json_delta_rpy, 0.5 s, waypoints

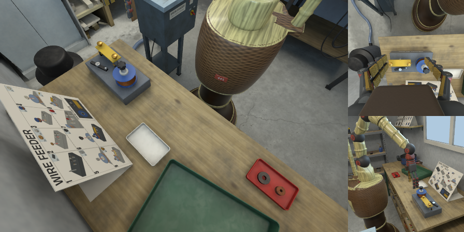R 247 -458 1046, 0 -1 -100, 29 96 -1, 111. Camera 748 3 1438, -40 -17 -90, -43 90 2

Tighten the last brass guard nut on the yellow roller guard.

{"arm": {"position": {"x": -1.3, "y": 1.9, "z": -3.0}, "rotation": {"roll": 0.3, "pitch": -0.1, "yaw": -1.6}, "grip": 0.91}}
